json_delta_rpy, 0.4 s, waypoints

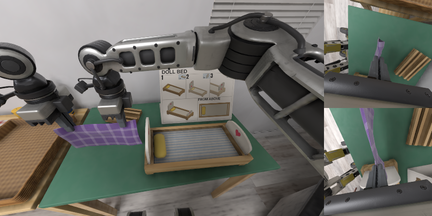R 377 114 201, 0 1 -100, 100 4 0, 2. L 369 283 201, 0 -1 -100, 100 4 0, 2. Base. Camera 124 -5 482, 75 -4 -66, -6 -100 0

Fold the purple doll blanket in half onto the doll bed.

{"right": {"position": {"x": 0.2, "y": -3.2, "z": 99.8}, "rotation": {"roll": -0.1, "pitch": 0.0, "yaw": 0.0}, "grip": 0.00}, "left": {"position": {"x": 1.2, "y": -3.3, "z": 99.2}, "rotation": {"roll": 0.2, "pitch": 0.2, "yaw": 0.0}}}
